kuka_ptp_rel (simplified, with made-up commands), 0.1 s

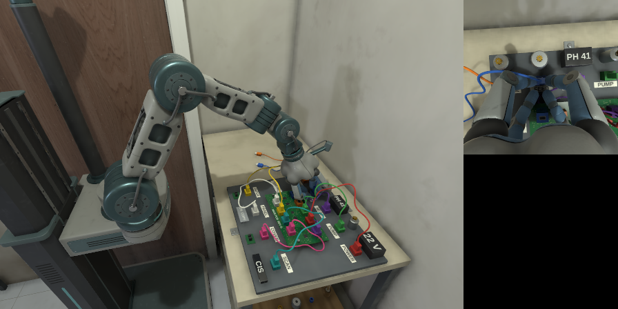R joints 63 -74 25 104 7 27 145, 626 -92 34, 41 -3 -91, -69 -66 -29, 21, tips 0 -23 157, 24 0 158, 0 18 155, -19 0 156. Torso joints 540. Base. Camera 295 -598 562, 14 82 -56, 98 -20 -5

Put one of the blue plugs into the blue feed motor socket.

GRIP(33.5)
SET_ring({ring_x -0.5, ring_y 0.0, ring_z -0.9})
